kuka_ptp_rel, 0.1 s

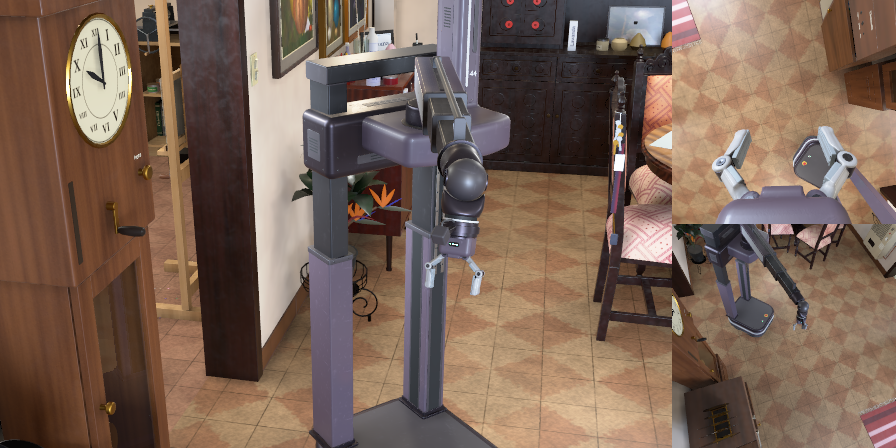R joints 34 136 161 -7 -71 24, 736 -484 1252, 20 -28 -94, -84 -55 -2, 70. Torso joints 936. Camera 1808 -1372 1935, -79 48 -37, 53 85 -1

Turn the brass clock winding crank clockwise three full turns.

PTP_REL {A1 1.02, A2 -1.5, A3 -1.6, A4 -0.92, A5 -0.46, A6 3.16}
